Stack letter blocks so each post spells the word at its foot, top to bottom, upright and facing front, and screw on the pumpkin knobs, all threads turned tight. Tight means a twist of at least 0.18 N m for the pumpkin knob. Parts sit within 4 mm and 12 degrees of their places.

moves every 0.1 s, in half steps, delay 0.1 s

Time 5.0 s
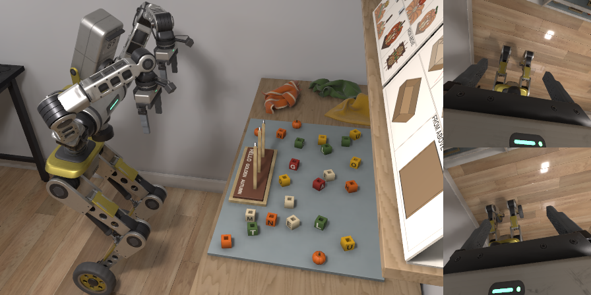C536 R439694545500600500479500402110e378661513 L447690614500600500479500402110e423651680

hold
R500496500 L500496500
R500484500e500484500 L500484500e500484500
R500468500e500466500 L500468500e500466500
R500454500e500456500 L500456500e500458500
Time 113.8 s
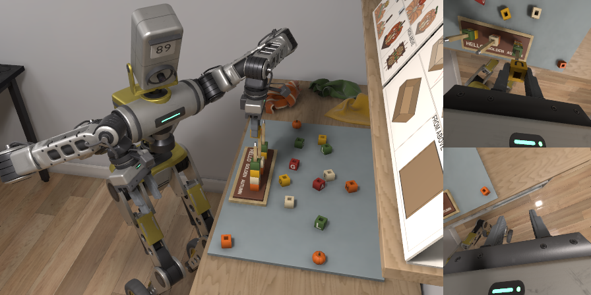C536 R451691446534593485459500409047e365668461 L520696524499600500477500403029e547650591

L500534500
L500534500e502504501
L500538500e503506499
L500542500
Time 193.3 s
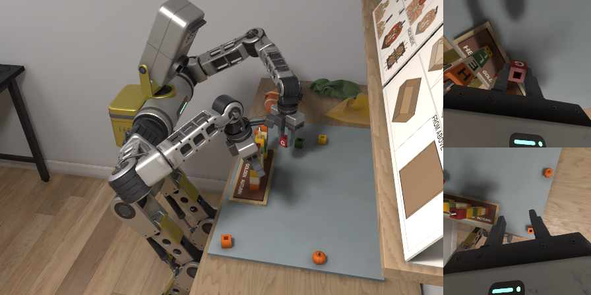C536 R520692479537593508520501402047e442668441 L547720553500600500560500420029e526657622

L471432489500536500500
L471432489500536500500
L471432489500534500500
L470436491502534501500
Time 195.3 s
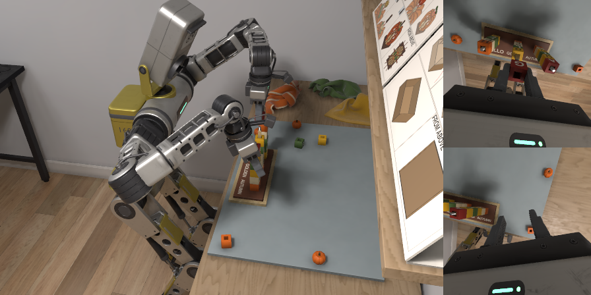C536 R520692479537593508520500402047e442668441 L525698546499600500478500403029e522650618

L500536500
L499534502
L500532500
L500532500
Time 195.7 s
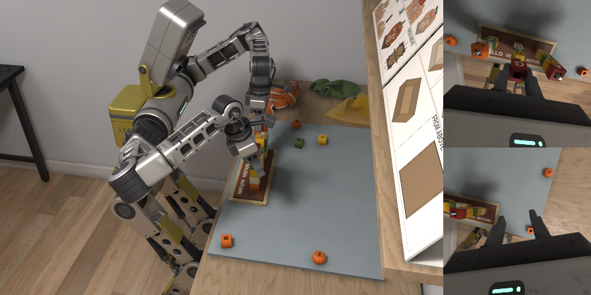C536 R520692479537593508520500402047e442668441 L525704546500600500478500403029e524654618

L500530500
L500526500
L500516500e502500501
hold
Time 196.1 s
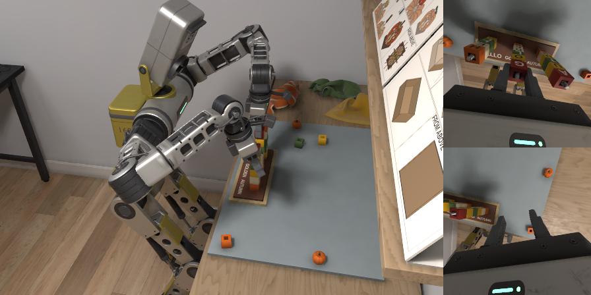C536 R520691479537593508520500402047e442668441 L525710546499600500478500403029e525655618

hold
hold
L500500500500500500518
hold
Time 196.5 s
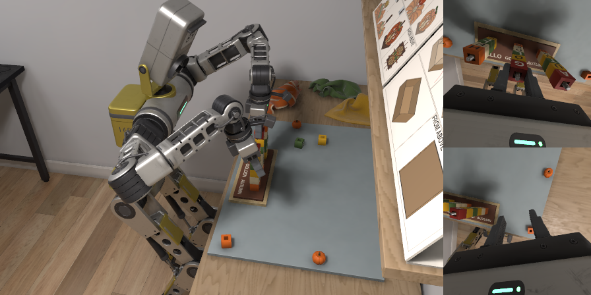C536 R520692479537593508520500402047e442668441 L525710546499600500478500403046e525655618

hold
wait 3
L500474500500500500509
L500448507
L502442533
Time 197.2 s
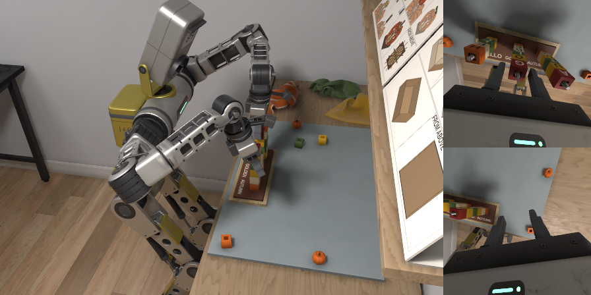C536 R520692479537593508520501402047e442668441 L525706547499600500478500403056e524653619

L504452564
L506478587e489496582
L506502597e488508594
L508520598e487522596
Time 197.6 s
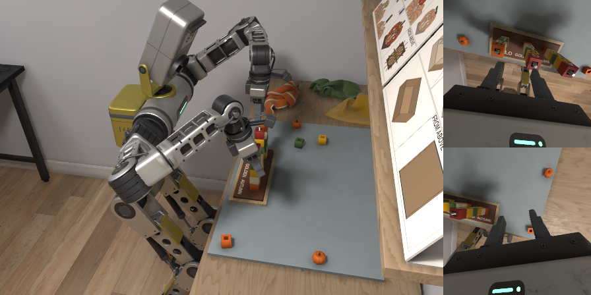C536 R520691479537593508520501402047e441668441 L526699564500600500478500403056e521653636

L508530598e484530593
L507538595
L507546588
L507562578
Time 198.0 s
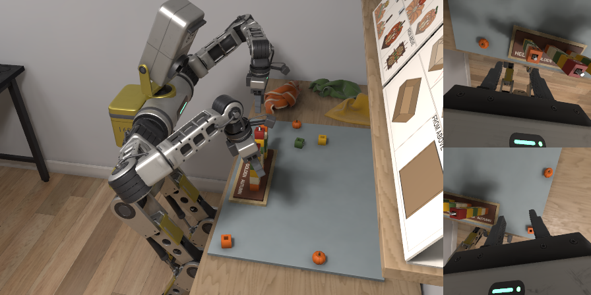C536 R520691479537593508520501402047e441668441 L528707585500600500478500403056e517661656

L505574567
L504580561
L504582561
L504582561e466546552
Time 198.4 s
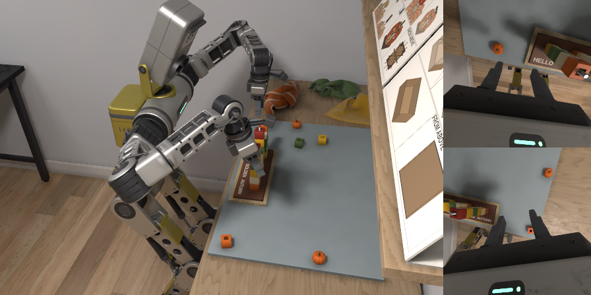C536 R520692479537593508520501402047e441668441 L529722598499600500478500403056e512673670

L504578557e464542548
L502562546e469534537
L500546534e476522525
L502524518
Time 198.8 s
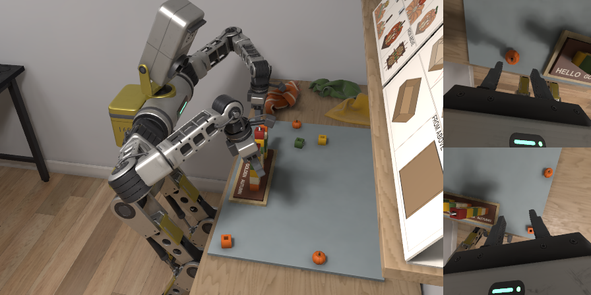C536 R520692479537593508520501402047e442668441 L529739610499600500478500403056e505680678

hold
hold
L500500500
L500504500
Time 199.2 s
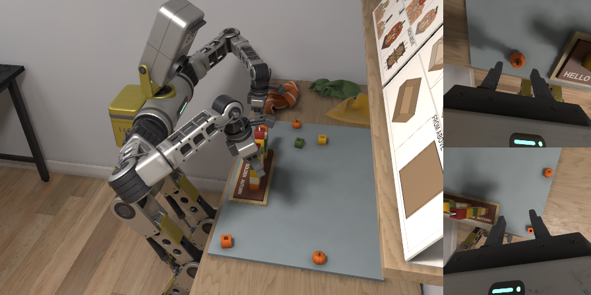C536 R520692479537593508520500402047e442668441 L530740611500600500478500403056e504681678

L501522498
L499540497
L501542498
L501538498
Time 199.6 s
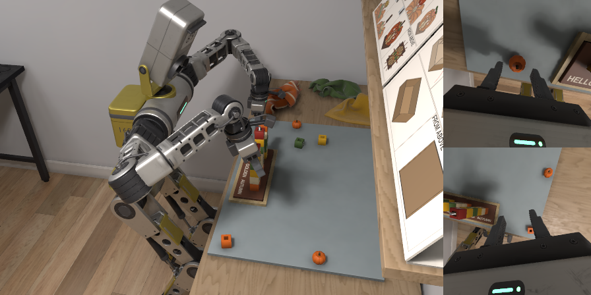C536 R520692479537593508520500402047e442668441 L530747611499600500478500403056e506683678

L500534500
L500528500
L500516500
hold
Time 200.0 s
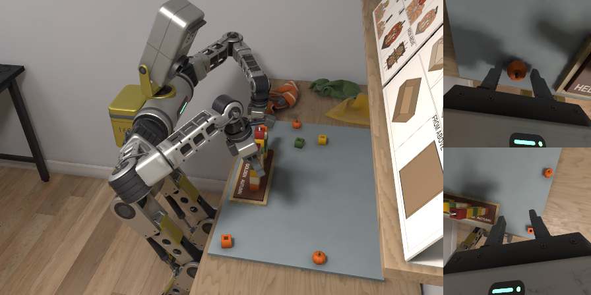C536 R520692479537593508520500402047e442668441 L530753611499600500478500403056e506685677

hold
L500500500498500499460
L500500500498500499460
L500500500500500500460
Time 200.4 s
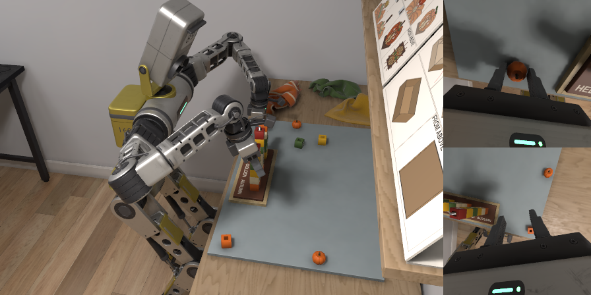C536 R520692479537593508520500402047e442668441 L530753611500600499478499403036e506685678

hold
hold
hold
L499472494
L500442486
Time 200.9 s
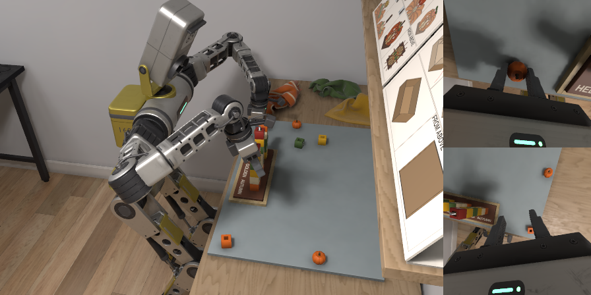C536 R520692479537593508520500402047e442668441 L530750610500600500478500402036e506684678

L502424470e519462477
L500414454
L500410447
L501412442
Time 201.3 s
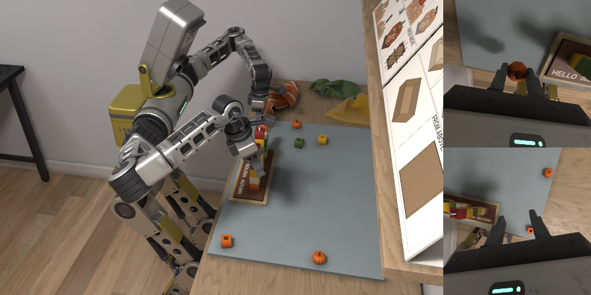C536 R520692479537593508520500402047e442668441 L530729600500600500478500403036e511675671

L501414442
L501414442
L501414442e518446442
L502416438
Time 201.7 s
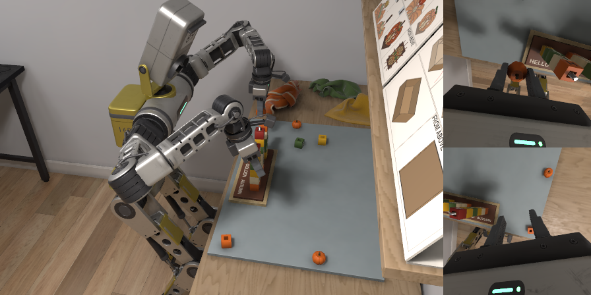C536 R520692479537593508520500402047e442668441 L530710587500600500478500402036e517664659

L501428428
L502444421
L501462428
L500478444
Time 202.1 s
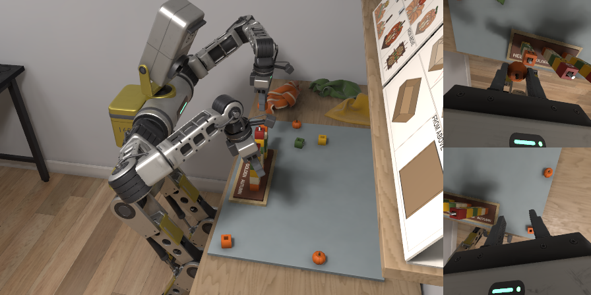C536 R520692479537593508520500402047e442668441 L530699572500600500478500402036e521656643

L502490470
L501498491
hold
hold
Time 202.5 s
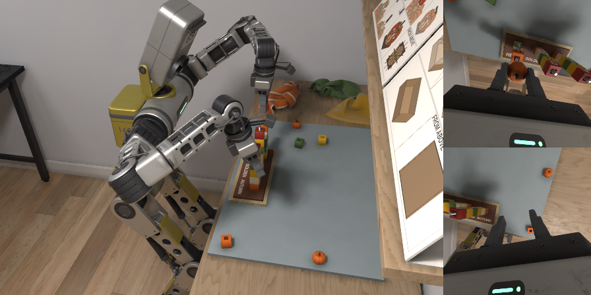C536 R520692479537593508520500402047e442668441 L530698568500600500478500403036e521655639

hold
L500506500
L500510500
L500512500
L500510500
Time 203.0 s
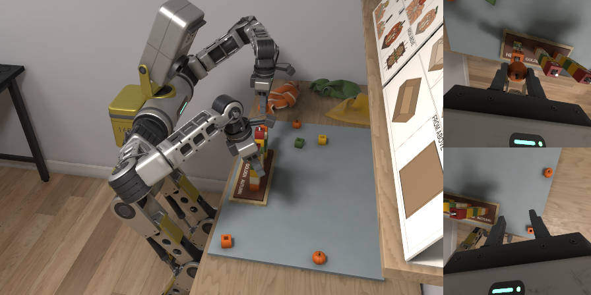C536 R520692479537593508520500402047e442668441 L530700568500600500478500403036e522655639

L502510501
L502512501e499496502
L500512500e499496502
L500510500
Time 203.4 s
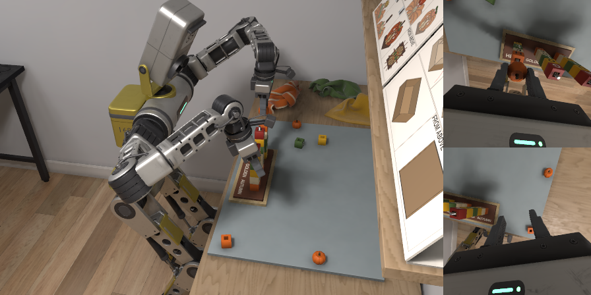C536 R520691479537593508520500402047e442668441 L530702568500600500478500403036e522655639

L500510500
L500510500
L500512500
L500512500
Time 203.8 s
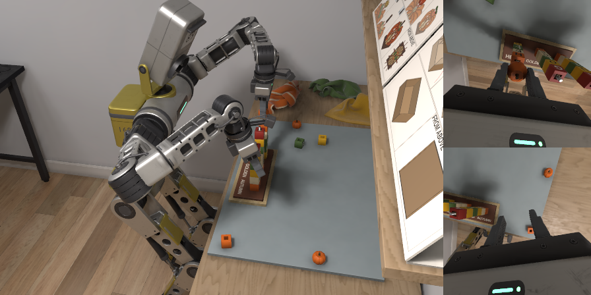C536 R520692479537593508520501402047e441668441 L530704568500600500478500402036e522656640

L500510500
L500510500
L500510500
L500508500
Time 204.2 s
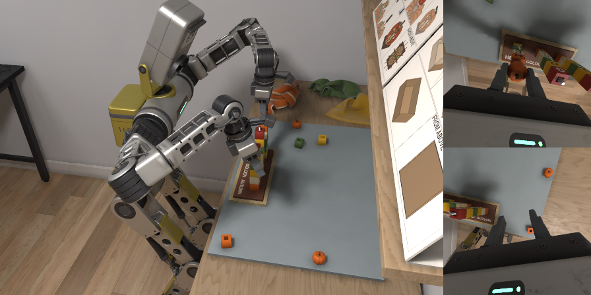C536 R520692479537593508520500402047e441668441 L530707568500600500478500403036e523657640

L500508500
L500508500
L500508500
L500508500
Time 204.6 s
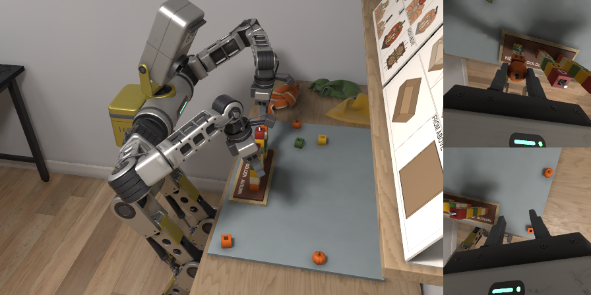C536 R520692479537593508520500402047e441668441 L530709568500600500478500403036e523658640

L500506500
hold
L500502500
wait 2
L500502500501530498500
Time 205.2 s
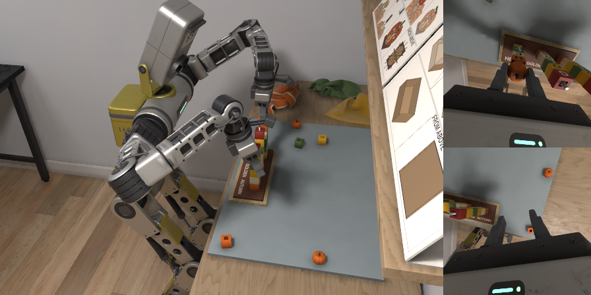C536 R520692479537593508520500402047e442668441 L530709568500600500478500402036e523659640

L500502500501562498500
L499502502500584500500e506514499
L499502502502600501500
L499502502502606501500
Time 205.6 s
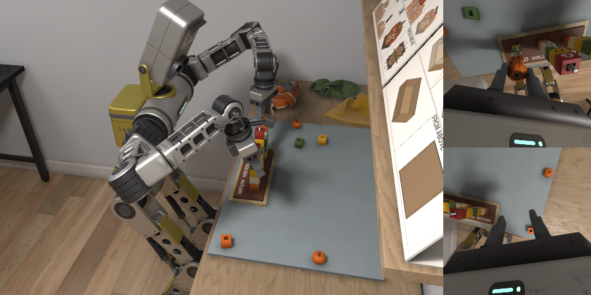C536 R520692479537593508520501402047e442668441 L530709568500600500420500440036e525662640

L499502502500606500500
L499502502500606500500e508518496
L500502500503606499500
L500502500503606499500
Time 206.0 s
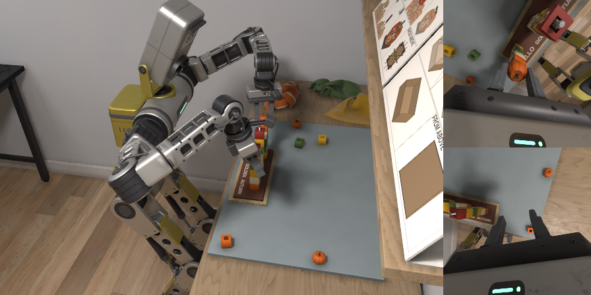C536 R520691479537593508520500402047e442668441 L530709568500600500401500517036e527667639

L502502501500606500500e507518497
L502502501500606500500
L502502501500606500500
L502502501500606500500e506516499
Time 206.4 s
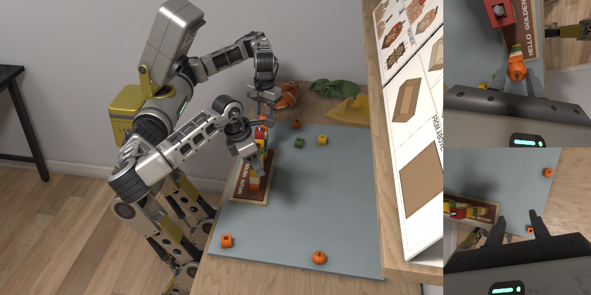C536 R520691479537593508520500402047e442668441 L530709568500600500445500583036e529671638

L502502501500606500500e499496502
L502502501500606500500e498496503
L502502501500606500500
L502502501500606500500e498496499
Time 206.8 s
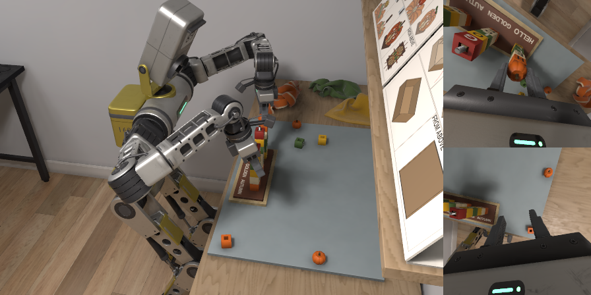C536 R520692479537593508520501402047e442668441 L530709568500600500512500599036e529672638

L500502500500606500500e497490501
L500502500500606500500
L501502498500604500500
L501502498500592500500e503510495
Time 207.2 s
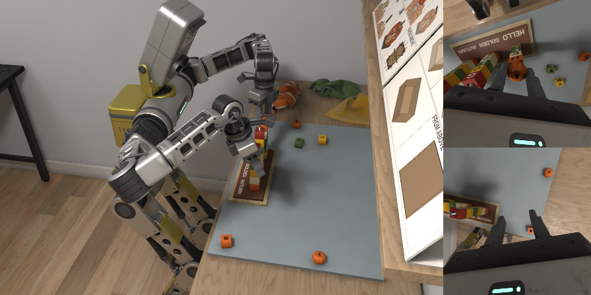C536 R520691479537593508520500402047e442668441 L530710568500600500580500560036e529673638

L501502498500572500500
L501502498500540500500
L501502498501514498512
hold
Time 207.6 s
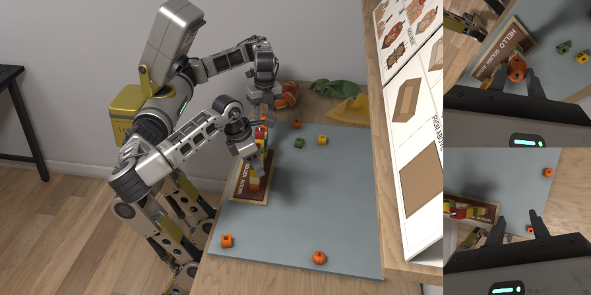C536 R520692479537593508520500402047e442668441 L530710568500600500596500529048e529674638

hold
hold
L499500502500494500500
L500500500500472500500
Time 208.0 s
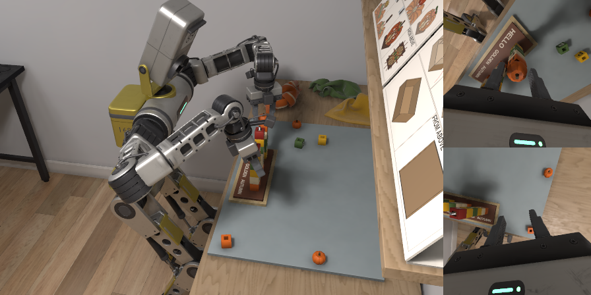C536 R520692479537593508520500402047e442668441 L530710568500600501595499530048e530674638

L500500500500444500500
L500498500500420500500
L500500500498406499500e494482505
L500500500498400499500
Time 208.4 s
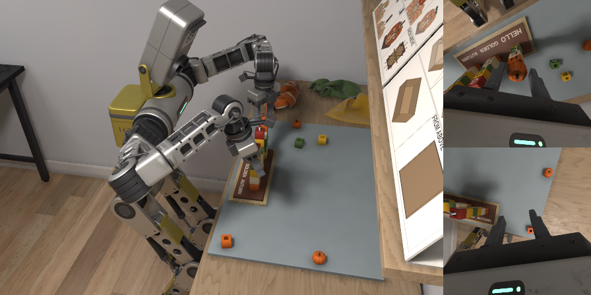C536 R520691479537593508520500402047e442668441 L530710568501600500557500582048e529671638

L500500500500398500500
L500500500500398500500e493482503
L500500500500398500500
L500500500500398500500
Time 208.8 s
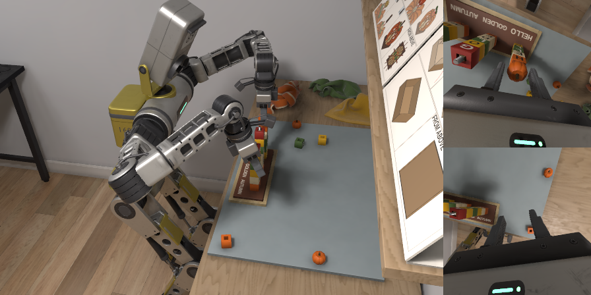C536 R520692479537593508520501402047e442668441 L530710568500600501482500598048e527668639

L500500500500400500500e492480504
L500500500500400500500
L500498500498398499500
L500500500498398499500e491478503
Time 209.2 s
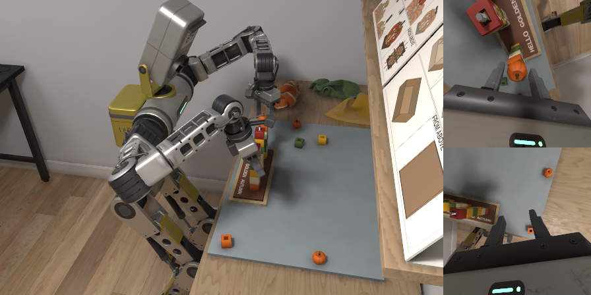C536 R520691479537593508520500402047e442668441 L530710568500600500424500565048e526664640

L500500500500398500500
L500500500500398500500
L500500500500398500500e488478499
L500500500500400500500
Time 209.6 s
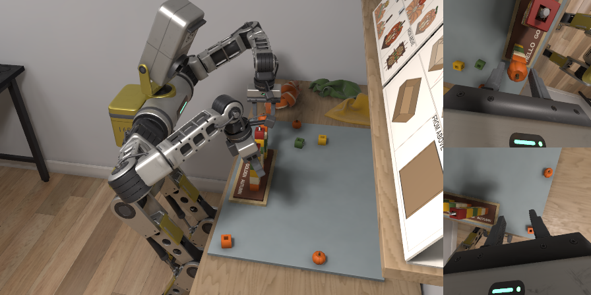C536 R520692479537593508520501402047e442668441 L530710568500600500401500483048e524659640

L500498500500400500500
L500500500500398500500e487476501
L500500500498398499500
L498500499500398500500e486476500
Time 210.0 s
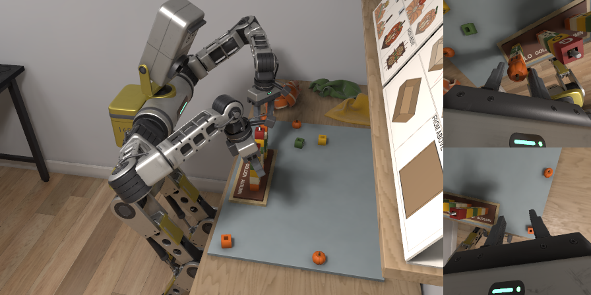C536 R520692479537593508520500402047e442668441 L530710568501600500442500419048e521654640

L500500500500398500500
L500500500500398500500e484474499
L500500500498400499500
L500500500498400499500
